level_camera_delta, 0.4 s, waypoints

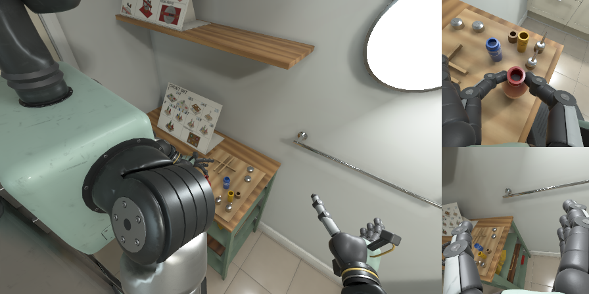R 323 459 257, 32 21 92, 90 25 -37, 126, tips 0 -75 145, 23 74 147, 0 74 147, -23 74 147. L -45 737 579, 76 63 -15, -21 2 -98, 19, tips 0 20 144, 23 -94 136, 0 -17 146, -23 -91 138. Base. Camera 851, 3 68 73, 100 -4 0

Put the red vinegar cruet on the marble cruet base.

R499500500i500500500m500500500r500500500 L500496500501501501485t500487495i500512507m500518493r500506504 B501500500
